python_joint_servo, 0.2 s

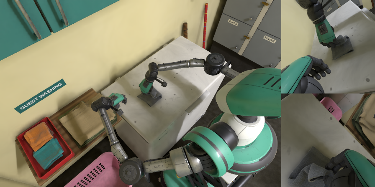R joints 95 0 -96 58 93 -71 -39, 545 83 925, 16 -42 -89, -3 90 -43, 0, tips 16 46 122, 22 61 127, 3 57 126, -12 52 122, -27 53 109. L joints 59 62 -38 85 104 -81 -52, 522 317 999, 1 -5 -100, -39 92 -6, 55, tips 15 -12 124, 21 -81 126, 4 -82 125, -13 -82 122, -28 -84 109. Torso joints 262. Base. Camera 11 512 1906, 47 -31 -83, -60 -80 -4
right.servo_j([1.666, -0.006, -1.671, 1.009, 1.629, -1.242, -0.672])
right.gripper.move(0.000)
right.move_thumb(0.016, 0.046, 0.122)
right.move_index(0.022, 0.061, 0.127)
right.move_middle(0.003, 0.057, 0.126)
right.move_ring(-0.012, 0.052, 0.122)
right.move_little(-0.027, 0.053, 0.109)
left.servo_j([1.028, 1.090, -0.667, 1.486, 1.814, -1.419, -0.910])
left.gripper.move(0.055)
left.move_thumb(0.015, -0.012, 0.124)
left.move_index(0.021, -0.081, 0.126)
left.move_middle(0.004, -0.082, 0.125)
left.move_ring(-0.013, -0.082, 0.122)
left.move_little(-0.028, -0.084, 0.109)
torso.move(0.262)
base.move(0.000, 0.000, 0.000)

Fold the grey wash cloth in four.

right.servo_j([1.629, -0.080, -1.667, 0.931, 1.569, -1.263, -0.661])
right.move_thumb(0.018, 0.059, 0.117)
right.move_index(0.020, 0.046, 0.122)
right.move_middle(0.004, 0.051, 0.123)
right.move_ring(-0.012, 0.051, 0.122)
left.move_thumb(0.015, -0.011, 0.124)
left.move_middle(0.004, -0.081, 0.125)
left.move_ring(-0.013, -0.081, 0.122)
